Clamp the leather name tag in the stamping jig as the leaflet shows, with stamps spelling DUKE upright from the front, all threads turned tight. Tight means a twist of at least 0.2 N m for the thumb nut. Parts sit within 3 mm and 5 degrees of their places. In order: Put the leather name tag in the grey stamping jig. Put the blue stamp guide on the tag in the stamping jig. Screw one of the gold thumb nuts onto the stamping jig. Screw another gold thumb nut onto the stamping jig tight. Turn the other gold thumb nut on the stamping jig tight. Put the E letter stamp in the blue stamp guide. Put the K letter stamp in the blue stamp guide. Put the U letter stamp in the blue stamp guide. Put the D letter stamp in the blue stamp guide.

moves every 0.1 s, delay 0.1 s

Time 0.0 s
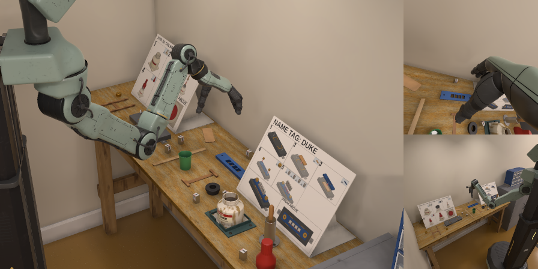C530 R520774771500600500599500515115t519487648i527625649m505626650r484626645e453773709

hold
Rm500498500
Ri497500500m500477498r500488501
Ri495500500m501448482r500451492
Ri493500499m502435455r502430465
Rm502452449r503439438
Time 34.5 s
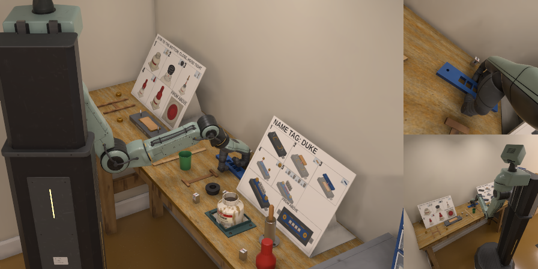C530 R535835762501600500586499551024t522525629i522585630m508552589r487548580e429796724

Rt501510497i501493497m500500499r500500498
Rt502519494i503485493m500500496r500500496
Rt502523492i504480490
Rt502521493m500500496r500500496
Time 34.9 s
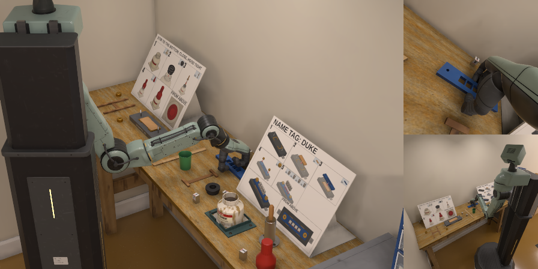C530 R535835762500600500586500551022t522527628i523583629m508552588r487548578e429796724

Rt502522493i503479491m500500496r500500497
Rm500500496r500500497
Rm500500496r500501497
hold
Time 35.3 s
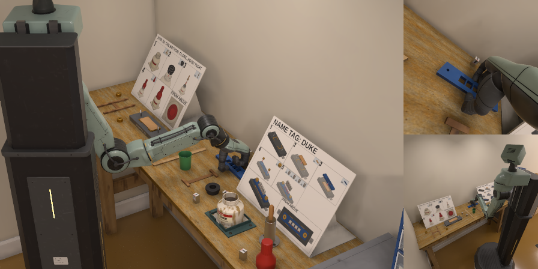C530 R535835762500600500586500551021t522528629i523583630m508552582r487548574e430796724

R500500500m500500496r500501497
R500495500
R498488502i504478490m500501497r500501497
R488479511
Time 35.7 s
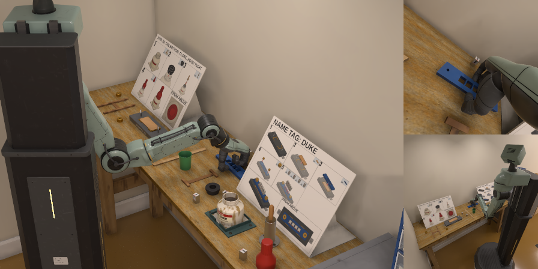C530 R535834762500600500586500551021t522528629i523583630m508552578r487549570e430796724

R477474520
R470472527t502522491m500501499r500502499
R466473530
R464475532
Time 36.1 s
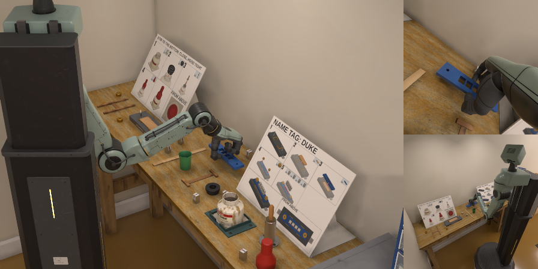C530 R526824770501600500586499551021t522528629i523583630m508553576r487551568e425797726

R463478533
R461482533
R460485534
R460490535500499501500
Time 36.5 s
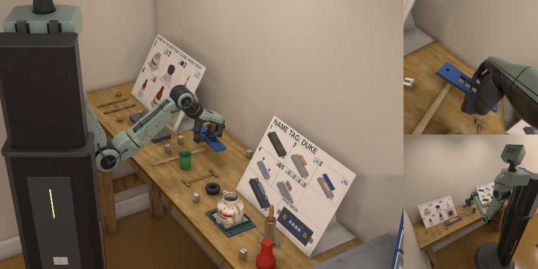C530 R507814785501600500586499551022t522528629i523583630m508554576r487552568e417799730

R460494536
R460497536
R459499536
R459500536
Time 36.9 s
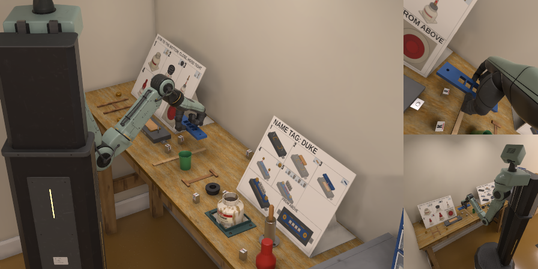C530 R491812799501600499586500552022t522528629i523583630m508554576r487552568e412800732

R460501535
R460502535
R460503535
R460504535
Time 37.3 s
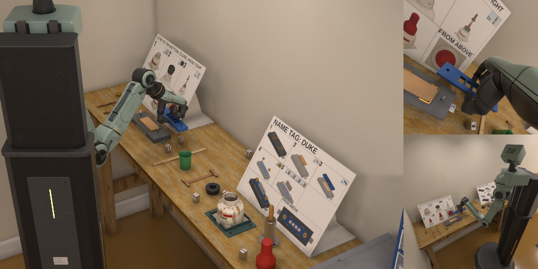C530 R473813815501600499586500552022t522528629i523583630m508554576r487552568e406800736

R461505534
R464505532
R468506528
R480509517501499500500
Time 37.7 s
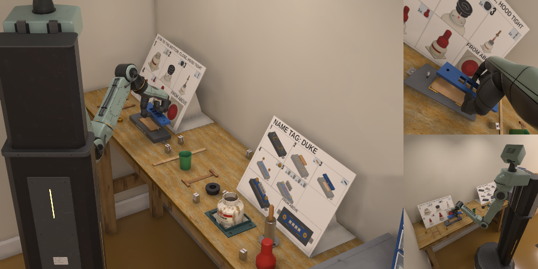C530 R454815831501600499586500552022t522528629i523583630m508554576r487552568e401799743

R493511506
R499507501
R500502500
hold
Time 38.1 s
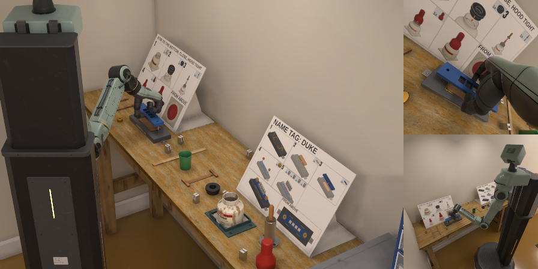C530 R450819834501600500585499552022t523528629i523583630m508554576r487552568e400800742

hold
R500499499
hold
hold
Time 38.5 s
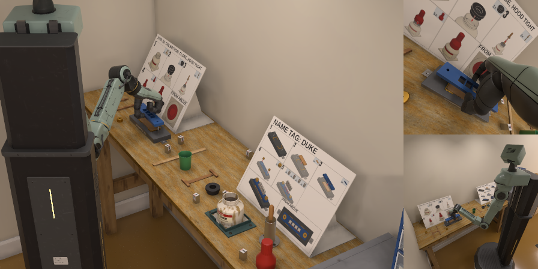C530 R450819834501600500585499552022t523528629i523583630m508554576r487552568e400800741

hold
R500501499500499501500
R500503499500498501500
R501504499
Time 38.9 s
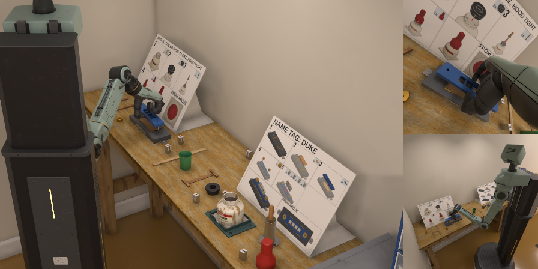C530 R450820834500600500584500554022t523528629i523583630m508554576r487552568e400800741

R501505499500499501500
R500505499
R500504500
R500502500
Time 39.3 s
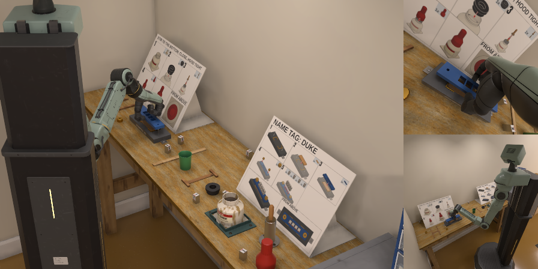C530 R450822834499600500584501554022t523528629i523583630m508554576r487552568e400800740

hold
hold
R500502500
R500505500
R500508499
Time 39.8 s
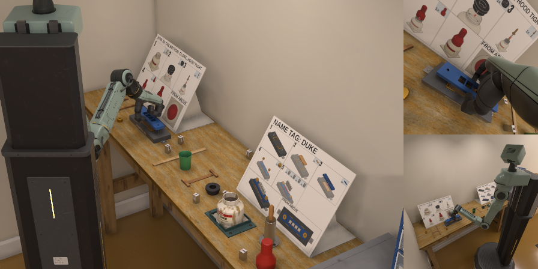C530 R450824834499600500584501554022t523528629i523583630m508554576r487552568e400800739

R500509499
R500508500
R500511500
hold
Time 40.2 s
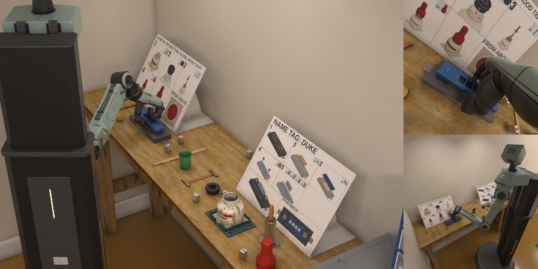C530 R450825834499600501584500554022t523528629i523583630m508554576r487552568e400800739

Rt500521493i504479492
hold
hold
R500500500t501518494i503482492
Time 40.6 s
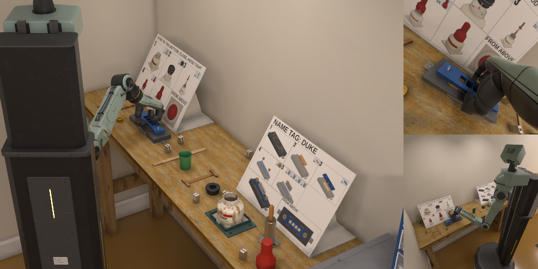C530 R450828834499600500584501554021t522529628i523583630m508554576r487552568e400801738

Rt500507498i501492497
Rt500499500i499500500
hold
Rt500499499i500501500
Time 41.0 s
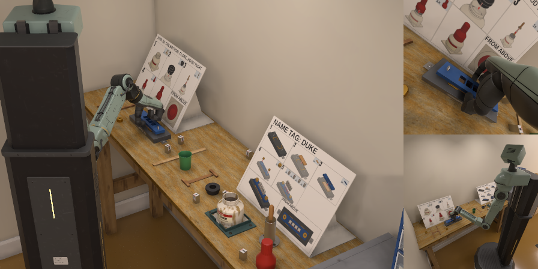C530 R450828834499600500584501554022t522528629i523584631m508554576r487552568e400801738

Rt500499499
Rt499498500i500502500
Rt497494503i499506501m500499503r500499502
Rt497493504i498507501m500499507r500497507
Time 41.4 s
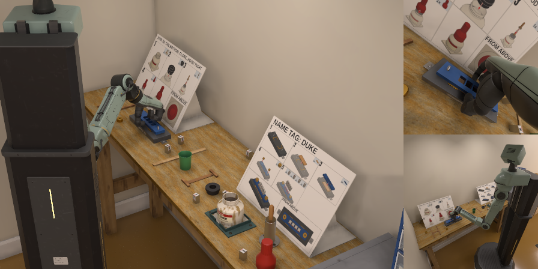C530 R450828834499600500584501554025t522526628i523586631m508554576r487552568e400801738

Rt500496502i499504501r500497508
Rt501500499m500500507r500498508
Ri500499500m500500507r500499505
Rr500500504
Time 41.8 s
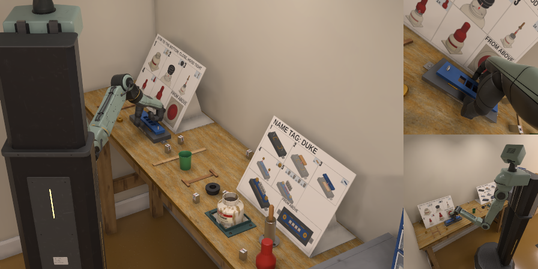C530 R450828834499600500584501554033t521520631i522591632m508553583r487549576e400801738

Rm500500504r500500502
hold
hold
R500494500
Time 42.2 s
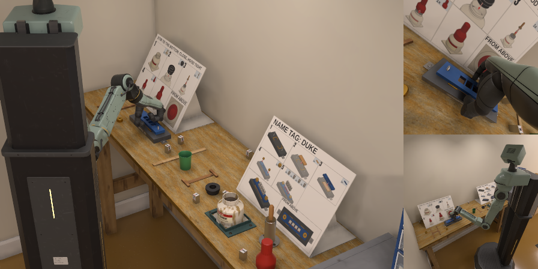C530 R450828834499600500584501554031t521521630i521591632m508553590r487548579e400801738

R500486500
R500475500
R500468500
R500472500
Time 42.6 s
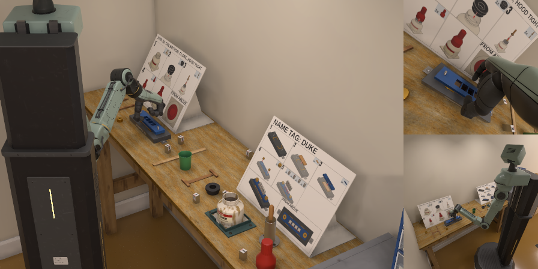C530 R450820834499600501584500554031t521521630i521591632m508553590r487548579e400800740

R500482500
R500492500
hold
R500500500
